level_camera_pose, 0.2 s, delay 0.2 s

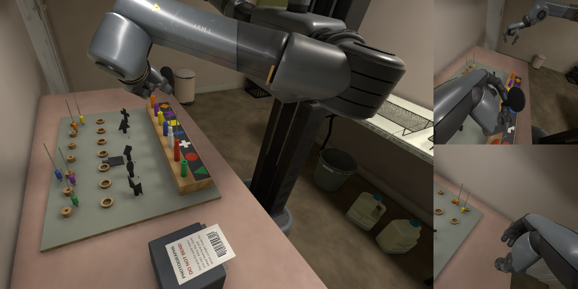R -364 288 905, 0 100 0, -94 0 -33, 35, tips 17 21 124, 26 73 125, 6 72 125, -13 40 67. L -111 241 525, 55 66 51, 79 -20 -58, 1, tips 17 -33 107, 25 -54 109, 6 -45 64, -14 -43 57. Base. Camera 1315, 6 60 79, 100 -10 0
R409572476500600500406500467035t500500500i500500500m500500500r500500500 L472560381555566551579480442001t500500500i500500500m500500500r500500500 B500500500

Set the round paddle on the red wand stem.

Rr500500499 L479560377576551541559475423000t501495498i500504498m500501500
